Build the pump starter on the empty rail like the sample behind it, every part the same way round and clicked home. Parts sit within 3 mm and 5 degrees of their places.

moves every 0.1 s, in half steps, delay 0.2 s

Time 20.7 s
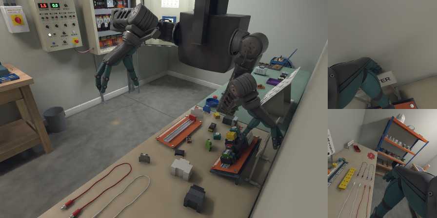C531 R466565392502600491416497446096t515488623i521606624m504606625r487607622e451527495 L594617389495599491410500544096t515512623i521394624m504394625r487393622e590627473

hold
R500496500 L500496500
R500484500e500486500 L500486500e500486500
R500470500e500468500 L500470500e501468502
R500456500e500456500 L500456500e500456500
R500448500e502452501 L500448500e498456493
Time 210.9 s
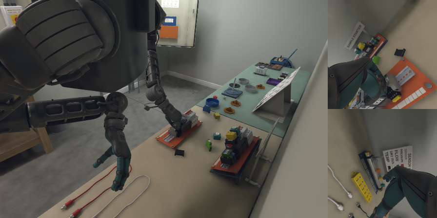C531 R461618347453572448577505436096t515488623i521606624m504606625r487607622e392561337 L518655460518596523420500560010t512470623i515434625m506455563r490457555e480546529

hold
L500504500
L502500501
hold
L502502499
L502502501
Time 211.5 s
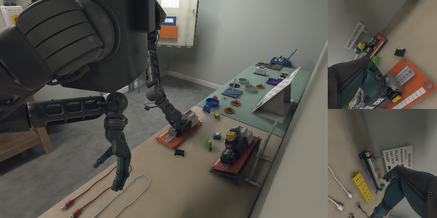C531 R461618347453572448577505436096t515488623i521606624m504606625r487607622e392561337 L518655460518596523420500560010t512470623i516434625m506455563r490457555e480545529

L499502502
hold
L502502501
hold
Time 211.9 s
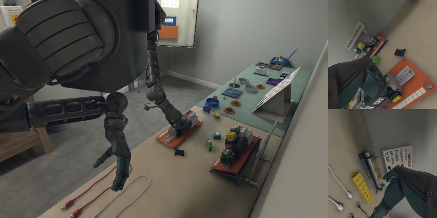C531 R461618347453572448577505436096t515488623i521606624m504606625r487607622e392561337 L518655460518596523420500561010t512470623i515434625m506455563r490457555e480545529

L503502503
L503504503
hold
hold
L500500500502496501500
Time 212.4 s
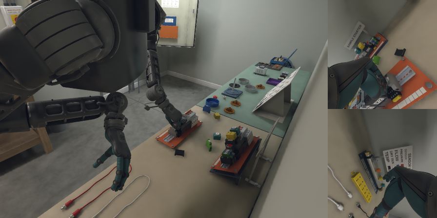C531 R461618347453572448577505436096t515488623i521606624m504606625r487607622e392561337 L518655460518596523420500561010t512470623i516434625m506455563r490457555e480545529

L501498498502492499500
L501498496502488499500
L499500496502486499500
L501502496502490499500
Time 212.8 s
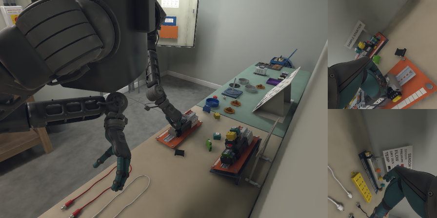C531 R461618347453572448577505436096t515488623i521606624m504606625r487607622e392561337 L518654460517595525418500557010t512470623i516434625m506455563r490457555e478547529

L501502498
L499502502
L497502503
hold
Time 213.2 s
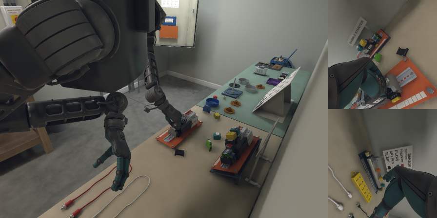C531 R461618347453572448577505436096t515488623i521606624m504606625r487607622e392561337 L518654460516595527415499553009t512470623i516434625m506455563r490457555e476548528

L500502500i509546474
L502504501502498499500
L501504502505496497500
L501502502505500497500
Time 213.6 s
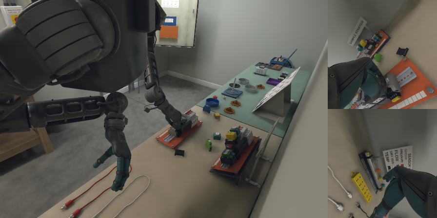C531 R461618347453572448577505436096t515488623i521606624m504606625r487607622e392561337 L518655460516595528415500552009t512469623i516434625m506455563r490457555e476549528

L501502502505506497500
L499504502505504495500
L498506499505500495500
hold
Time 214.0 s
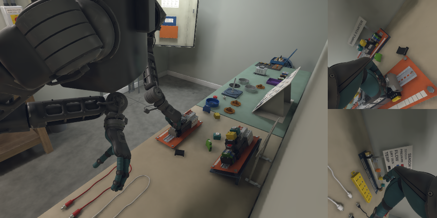C531 R461618347453572448577505436096t515488623i521606624m504606625r487607622e392561337 L518655460519594530416500554009t512469623i516434625m506455563r490457555e475550527

hold
hold
L500502500
hold
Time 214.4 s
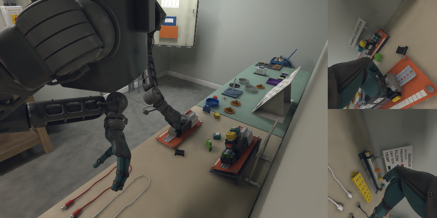C531 R461618347453572448577505436096t515488623i521606624m504606625r487607622e392561337 L518655460520593532415500553009t512469623i515434625m506455563r490457555e473551526

L501502498
L501502496
hold
L501502496
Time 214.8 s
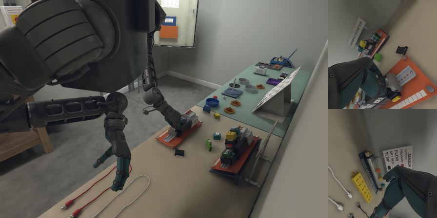C531 R461618347453572448577505436096t515488623i521606624m504606625r487607622e392561337 L518655460520593532415500553009t512469623i515434625m506455563r490457555e473551526

hold
hold
L501502502
L500502506
